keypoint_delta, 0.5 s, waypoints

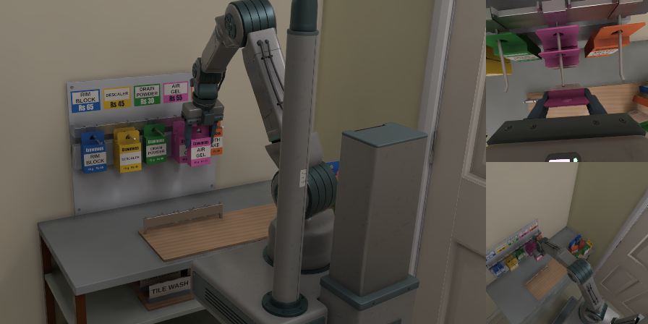R -108 577 1738, -12 97 23, 88 -1 48, 63. Base. Camera 818, 1 34 94, 100 -3 0

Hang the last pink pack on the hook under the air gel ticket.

R495501506503499499494500497
